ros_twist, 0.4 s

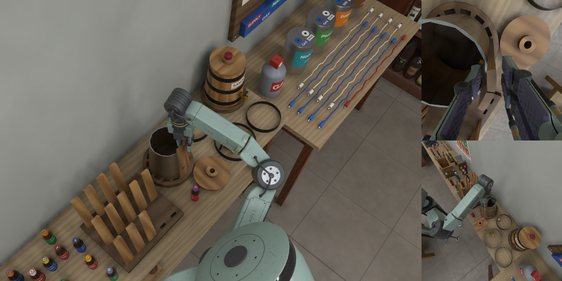R 688 -32 187, -5 -7 -100, -55 -83 8, 27. Base. Camera -23 193 1496, 46 -21 -86, -33 -94 6

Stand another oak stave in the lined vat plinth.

twist: {linear: {x: 0.001, y: 0.003, z: 0.037}, angular: {x: 0.00, y: 0.00, z: 0.00}}
gripper: {position: 0.027}
cmd_vel: {linear: {x: 0.000, y: 0.000}, angular: {z: 0.000}}
